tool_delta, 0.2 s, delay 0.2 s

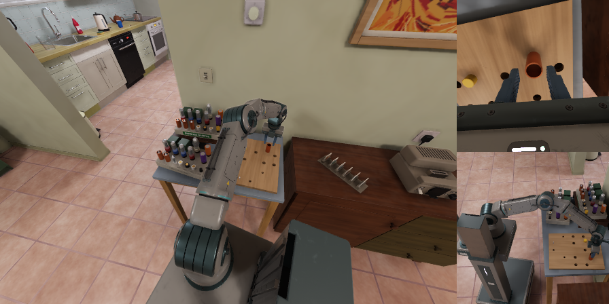R 246 682 714, 0 100 0, 94 0 -35, 40. Base. Head -67 47. Camera 772, 0 73 68, 100 0 0

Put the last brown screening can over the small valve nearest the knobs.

R500502511500500500500 B500500500 E500500
